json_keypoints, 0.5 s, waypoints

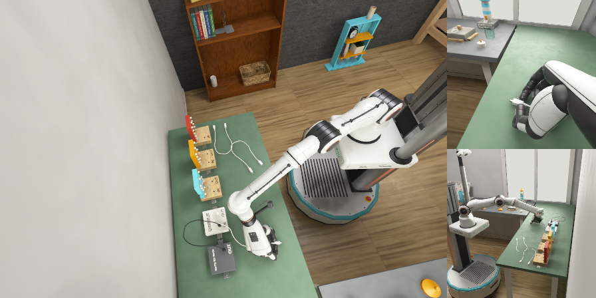R 531 524 778, -50 -2 -86, -4 100 0, 0, tips 24 50 154, 26 80 156, 9 61 96, -14 58 86, -30 57 78. Base. Camera 640 627 1818, 12 -50 -86, -99 -2 -12
{"arm": {"points": [591.8, 526.3, 881.9, 531.9, 513.6, 778.2, 531.1, 533.6, 778.2], "thumb": [24.4, 50.2, 153.9], "index": [25.8, 79.9, 156.4], "middle": [9.5, 61.4, 95.6], "ring": [-13.7, 57.5, 86.1], "little": [-29.8, 56.9, 77.5]}, "base": [0.0, 0.0, 0.000]}

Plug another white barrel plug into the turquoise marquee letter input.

{"arm": {"points": [592.2, 526.1, 892.1, 532.4, 513.5, 788.4, 531.5, 533.4, 788.3], "thumb": [25.5, 58.2, 150.9], "index": [27.9, 71.8, 152.4], "middle": [9.5, 63.5, 90.0], "ring": [-14.8, 59.5, 80.4], "little": [-30.2, 58.6, 73.6]}}
